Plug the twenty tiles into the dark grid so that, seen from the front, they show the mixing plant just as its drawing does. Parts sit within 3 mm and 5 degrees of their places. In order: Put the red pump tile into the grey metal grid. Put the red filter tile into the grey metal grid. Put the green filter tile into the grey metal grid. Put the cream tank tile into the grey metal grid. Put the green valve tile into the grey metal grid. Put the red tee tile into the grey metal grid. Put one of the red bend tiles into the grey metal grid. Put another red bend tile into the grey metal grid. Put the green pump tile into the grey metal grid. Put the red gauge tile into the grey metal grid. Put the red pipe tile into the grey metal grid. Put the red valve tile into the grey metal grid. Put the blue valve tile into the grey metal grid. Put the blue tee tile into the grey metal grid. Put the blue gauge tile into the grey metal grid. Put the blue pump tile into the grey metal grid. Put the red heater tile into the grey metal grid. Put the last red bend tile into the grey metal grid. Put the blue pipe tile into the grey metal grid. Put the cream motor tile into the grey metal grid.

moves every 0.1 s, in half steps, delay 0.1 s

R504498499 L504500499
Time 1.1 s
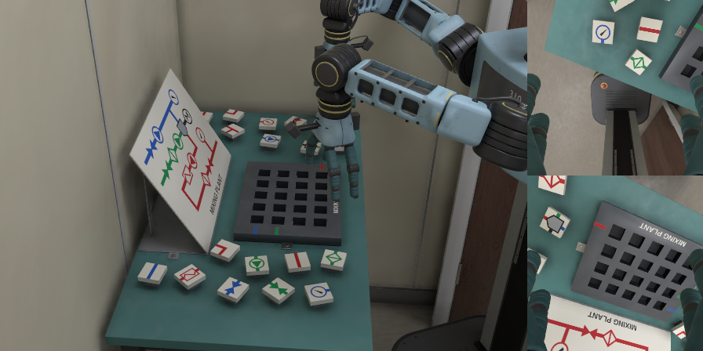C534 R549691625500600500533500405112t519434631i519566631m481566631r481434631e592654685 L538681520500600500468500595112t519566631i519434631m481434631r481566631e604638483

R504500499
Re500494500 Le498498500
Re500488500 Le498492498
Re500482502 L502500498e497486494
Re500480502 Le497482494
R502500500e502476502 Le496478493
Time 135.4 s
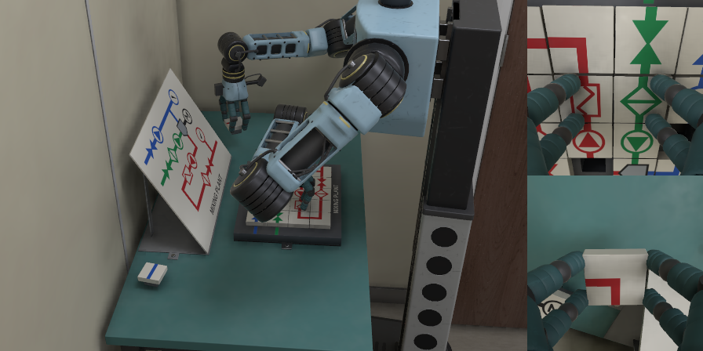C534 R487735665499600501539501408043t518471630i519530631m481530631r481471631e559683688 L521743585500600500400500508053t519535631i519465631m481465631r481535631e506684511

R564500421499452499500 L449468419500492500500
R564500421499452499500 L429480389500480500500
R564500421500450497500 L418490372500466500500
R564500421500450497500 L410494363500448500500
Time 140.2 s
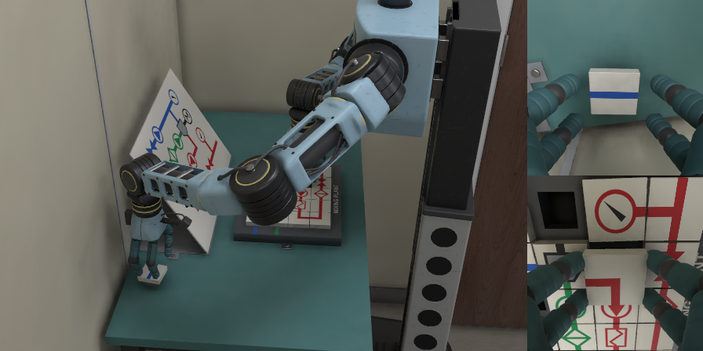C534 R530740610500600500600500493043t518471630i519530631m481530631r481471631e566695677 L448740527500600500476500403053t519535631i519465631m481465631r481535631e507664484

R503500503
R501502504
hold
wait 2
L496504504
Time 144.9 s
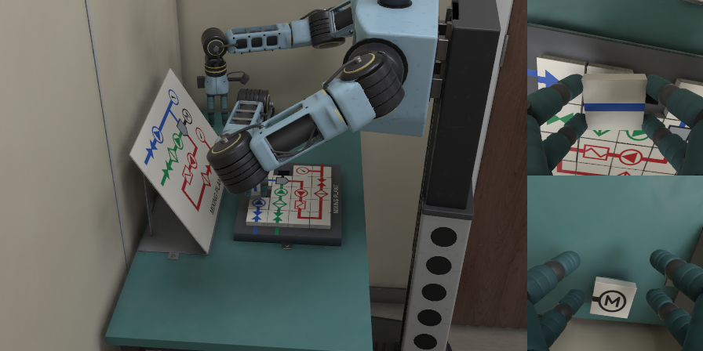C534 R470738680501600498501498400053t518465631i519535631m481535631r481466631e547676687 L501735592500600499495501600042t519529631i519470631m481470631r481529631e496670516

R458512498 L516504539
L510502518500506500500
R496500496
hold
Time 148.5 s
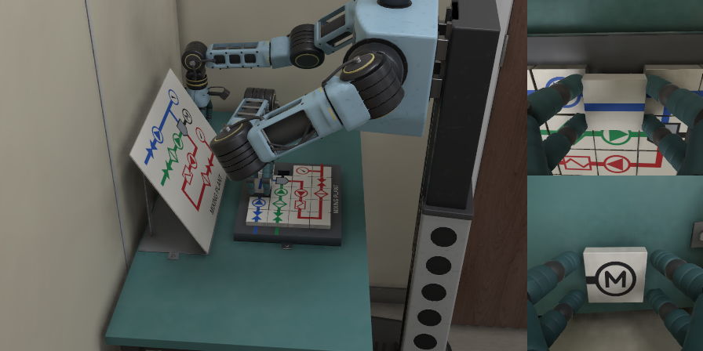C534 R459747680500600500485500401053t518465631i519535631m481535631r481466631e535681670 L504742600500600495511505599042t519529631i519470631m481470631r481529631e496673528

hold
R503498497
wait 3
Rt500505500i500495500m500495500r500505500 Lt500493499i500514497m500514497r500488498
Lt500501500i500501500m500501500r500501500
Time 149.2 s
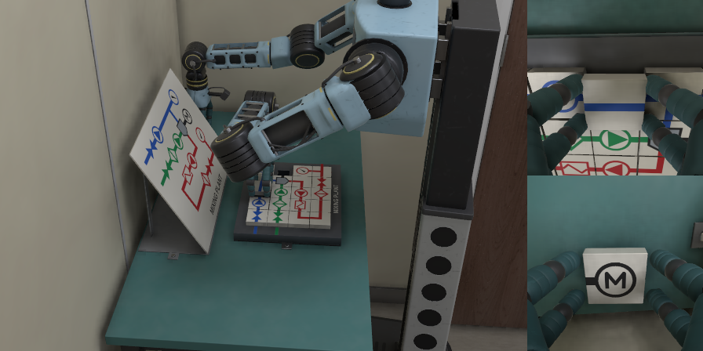C534 R459747680500600500485500401053t518465631i519535631m481535631r481466631e535681670 L504743600500600496511504599042t519529631i519470631m481470631r481529631e497673528

R504480499t500505500i500495500m500495500e502492514 L501496499t500502500i500498500m500498500r500502500
R510458499500498500500t500501500i500495500m500495500r500505500e510492526 Lt500503500i500496500m500496500r500504500
R527442497500490500500t500503499i500495499m500495499r500505499 L502488496506500500500t500503500i500496500m500496500
R547440495500478500500t500510498i500485497m500485497r500515497 L502480493508500500500
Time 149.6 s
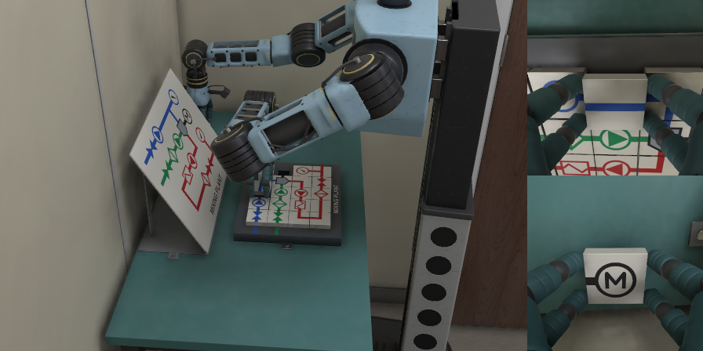C534 R460745680500600500486500401046t518469631i519531631m481531631r481469631e536680672 L504743600500600496511504599048t519532631i519468631m481468631r481532631e497673528

R567452494500458500500t500516496i500477493m500476493r500524493 L501478480508500500500t500502500
R581466492499438499500t500516496i500475493m500475493r500525493 L499484469r500501500
R587482489499418499500 L498500464t500501500r500501500
R589492485500404497500 L497514467
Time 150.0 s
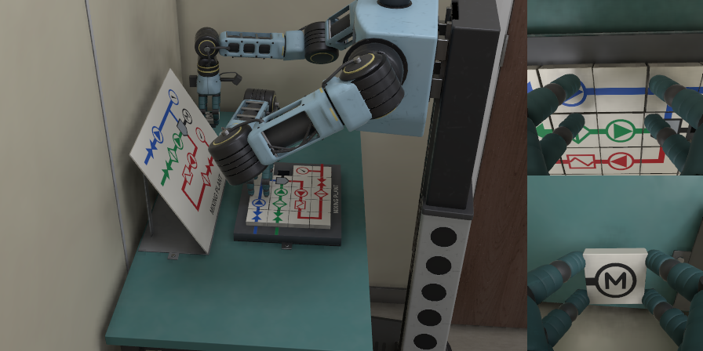C534 R471736679499600501513501401043t518471630i519530631m481530631r481471631e551683683 L504739597500600500511500599053t519534631i519465631m481466631r481534631e496672521

R588496475500394497500 L500524476
R585498466499390496500 L501526486
R580498455497388497500 L502520493
R575500446497388497500e545488526 L500506497
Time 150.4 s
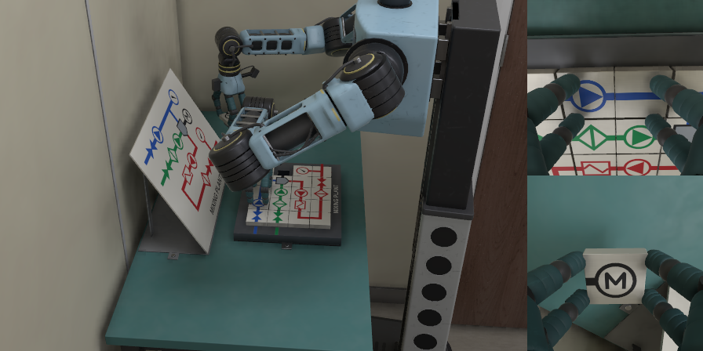C534 R484735675499600501561502421043t518471630i519530631m481530631r481471631e560682690 L504743594500600500511500599053t519534631i519465631m481465631r481534631e496673519

R567500437499388499500 L502484496496500501500
R562500431500390497500 L500460492492500500500r500501500
R556500428500390497500 L499432472492492500500
R554500425499390499500 L499418442496482501500
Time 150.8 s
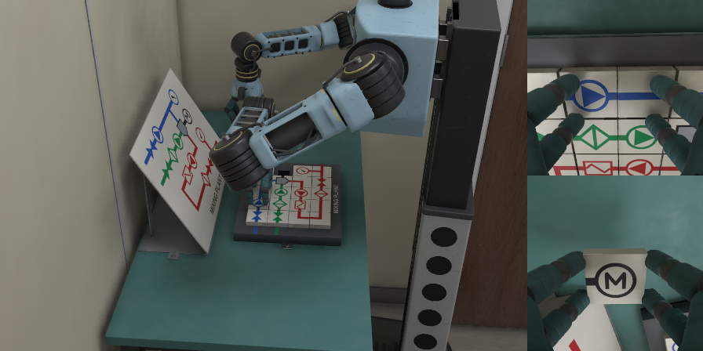C534 R497735664499600501599501483043t518471630i519530631m481530631r481471631e568679695 L503740593500600497511503599053t519535631i519465631m481465631r481535631e495671519

R550498420499388499500 L497426401499460501500
R548498419499388499500 L494446365501440501500
R546498416499390499500 L493470342501412501500
R544498417499390499500 L495488335501392501500
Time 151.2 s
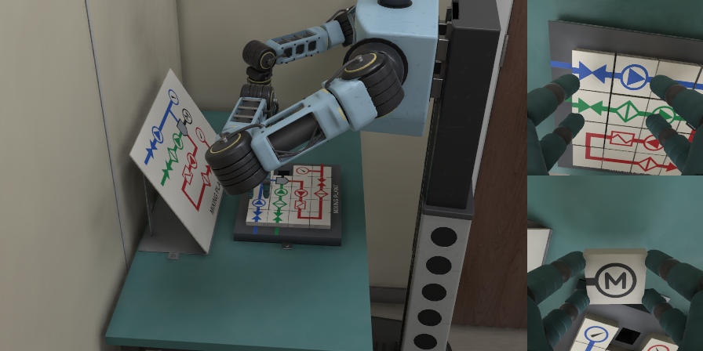C534 R504735653500600501591500541043t518471630i519530631m481530631r481471631e568678695 L503729579500600497492503600053t519535631i519465631m481465631r481535631e496666505

R543498419499392499500 L495496335501380501500
R542500422499396499500 L495498335501378501500
R542500422500410500500 L496500343501390501500
R542502422500424500500 L496500358500408500500
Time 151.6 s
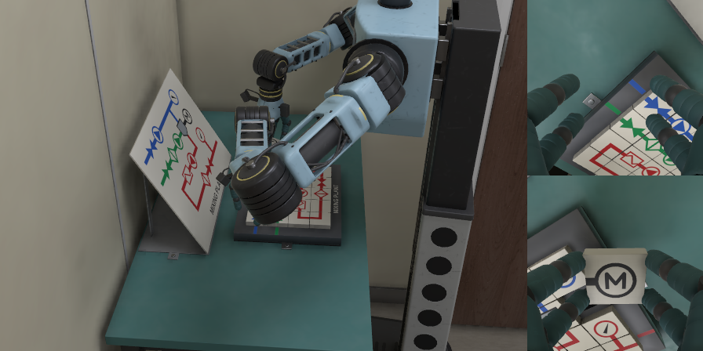C534 R511735638500600500548500588043t518471630i519530631m481530631r481471631e565679693 L501727552500600500432500573053t519535631i519465631m481465631r481535631e511659477

R538504428500446500500 L496500385500434500500
R533506441499464499500 L496498415500456500500
R520506463499480499500 L498498450499476499500
L501498477
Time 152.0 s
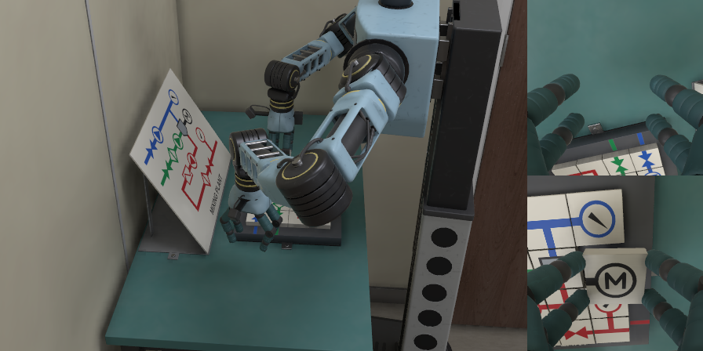C534 R518736626500600501512499599043t518471630i519530631m481530631r481471631e560683689 L500727530500600501407500536053t519535631i519465631m481465631r481535631e528648463

hold
R503500500
hold
hold
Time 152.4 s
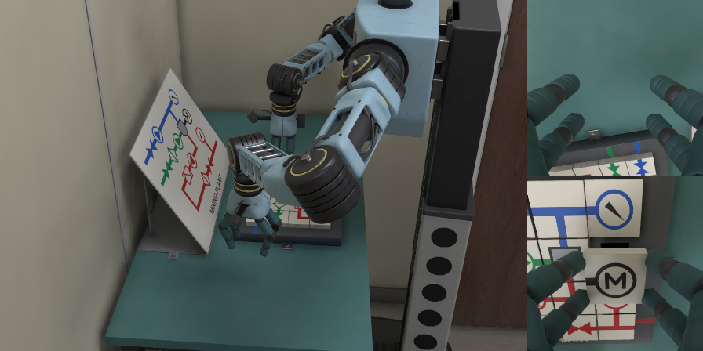C534 R519737624500600500508500600043t518471630i519530631m481530631r481471631e560683688 L499727527501600500405501531053t519535631i519465631m481465631r481535631e530646462

hold
hold
R501500504 L503500503
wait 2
L501498501
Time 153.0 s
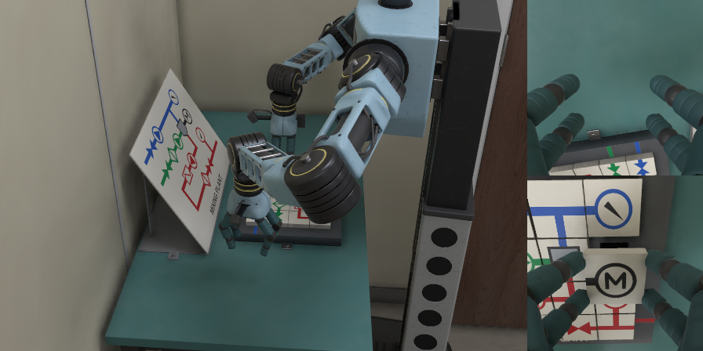C534 R519737624500600500508500600043t518471630i519530631m481530631r481471631e560683688 L500727527501600500405501531053t519535631i519465631m481465631r481535631e530646462

R503500500
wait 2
R501514499
R501526499
R501528499
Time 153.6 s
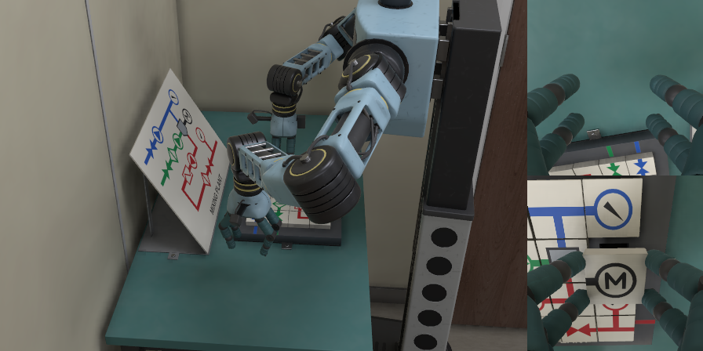C534 R519738624500600500508500600043t518471630i519530631m481530631r481471631e560683688 L500727528501600500405501531053t519535631i519465631m481465631r481535631e530646462

R501522499
R501518501
R501518501
hold
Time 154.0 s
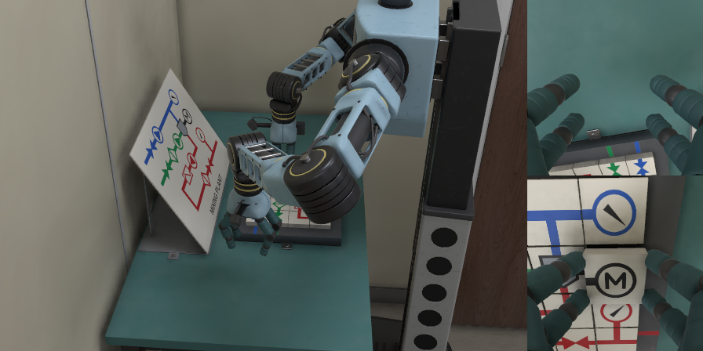C534 R519742624500600500508499600043t518471630i519530631m481530631r481471631e561684687 L500727528501600500405501531053t519535631i519465631m481465631r481535631e530646462

R503506500
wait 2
Rt500511498i500481495m500481495r500518495
R501498501t500504500i500494499m500493499r500506499
Rt500499500i500501500m500501500r500499500
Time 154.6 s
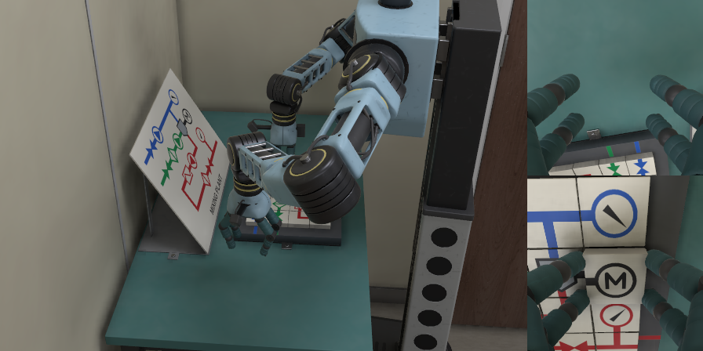C534 R519743624500600500508500600043t518471630i519530631m481530631r481471631e561685687 L500727528501600500405501531053t519535631i519465631m481465631r481535631e530646462

R501496501t500497500i500503500m500503500r500497500
R503486500t500496500i500504500m500504500r500496500
R503478503
R502478514499500501500
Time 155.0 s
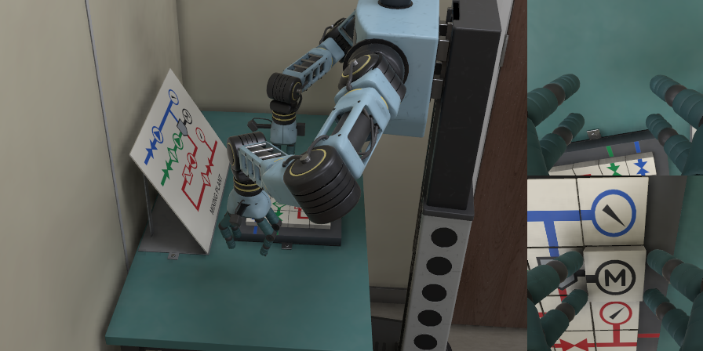C534 R519741624500600500508500600051t518467631i519534631m481534631r481467631e561684688 L500727528501600500405501531053t519535631i519465631m481465631r481535631e530646462

R501484526
R503498533r500499500
R505512533t500499500
R506522524
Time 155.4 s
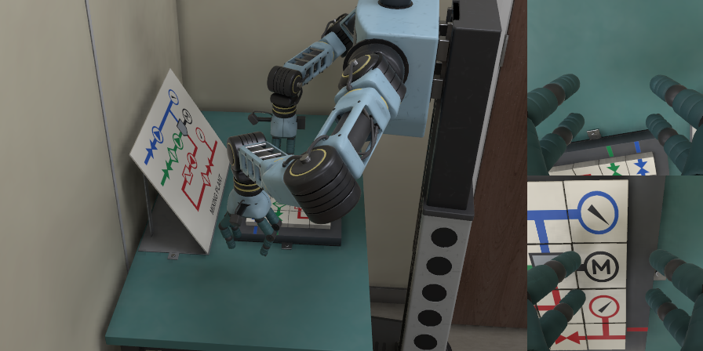C534 R519740628500600500508500600052t518466631i519534631m481534631r481466631e562682690 L500727528501600500405501531053t519535631i519465631m481465631r481535631e530646462

R504526513
R503520506
R501508501
R501486501
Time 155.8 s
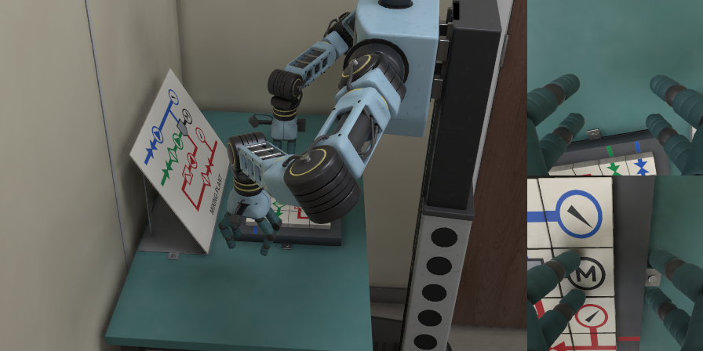C534 R519744630500600499508501600053t518465631i519534631m481534631r481466631e564681692 L500727528501600500405501531053t519535631i519465631m481465631r481535631e530646462

R497462505t501499501r500499501e497496503
R485436519501510499500
R473422535501522499500
R457430557500544500500
